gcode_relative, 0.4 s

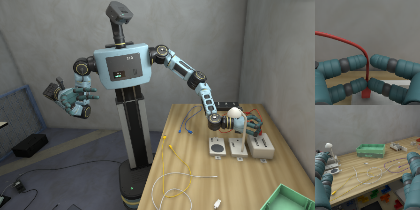R 461 -208 341, 73 68 -6, 67 -73 -11, 112, tips 19 -66 131, 19 66 131, -19 66 131, -19 -66 131. L 610 558 110, 52 85 -2, 85 -52 6, 3, tips 19 10 108, 19 -9 107, -19 -8 107, -19 8 107. Base. Camera 1203 -48 617, -89 17 -43, 24 96 -11

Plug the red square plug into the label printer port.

T1 G91 G1 X-0.1 Y0.8 Z0.2
T2 G91 G1 X-0.2 Y0.9 Z-0.2 A0.0 B0.0 C0.0 S26.2
T2 M100 (thumb) 0.0 3.3 0.7
T2 M100 (index) 0.0 -2.2 0.1
T2 M100 (middle) 0.0 -2.6 -0.5
T2 M100 (ring) 0.0 1.7 -0.6
